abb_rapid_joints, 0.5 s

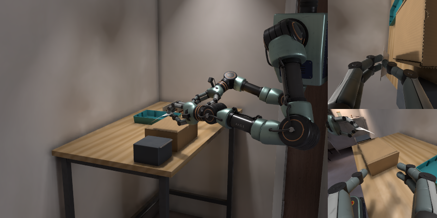R joints 12 8 95 69 -81 26, 539 -79 131, 27 87 -42, 95 -31 -5, 66, tips 0 -42 145, 12 40 146, -12 41 147. L joints -28 26 127 24 -16 5, 496 245 165, 95 -26 -18, -20 -6 -98, 0, tips 0 7 144, 12 -6 146, -12 -7 146. Torso joints 723. Base. Camera -284 1479 537, 54 -81 -24, -83 -55 -1
T_ROB_R: MoveAbsJ [11.6,8.0,95.0,69.4,-81.4,25.6], vmax, fine, tool0;
T_ROB_R: g_MoveTo 65.8;
T_ROB_R: Set_thumb [0.0,-42.4,145.0];
T_ROB_R: Set_index [11.5,40.3,146.3];
T_ROB_R: Set_middle [-11.5,40.7,146.8];
T_ROB_L: MoveAbsJ [-27.6,26.0,126.6,24.3,-16.0,5.0], vmax, fine, tool0;
T_ROB_L: g_MoveTo 0.0;
T_ROB_L: Set_thumb [0.0,6.9,144.5];
T_ROB_L: Set_index [11.5,-6.2,145.9];
T_ROB_L: Set_middle [-11.5,-7.0,146.4];
Set_torso [723.3];
Set_base [0.0,0.0,0.0];

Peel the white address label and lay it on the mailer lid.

T_ROB_R: MoveAbsJ [11.7,7.5,95.1,68.9,-81.6,25.8], vmax, fine, tool0;
T_ROB_R: g_MoveTo 65.6;
T_ROB_R: Set_thumb [0.0,-42.9,144.9];
T_ROB_R: Set_index [11.5,40.4,146.3];
T_ROB_R: Set_middle [-11.5,40.6,146.9];
T_ROB_L: MoveAbsJ [-27.8,26.9,126.2,23.9,-15.4,6.3], vmax, fine, tool0;
T_ROB_L: Set_thumb [0.0,0.6,141.6];
T_ROB_L: Set_index [11.5,-1.2,143.7];
T_ROB_L: Set_middle [-11.5,-1.4,144.1];
Set_base [1.7,-42.3,-7.5];
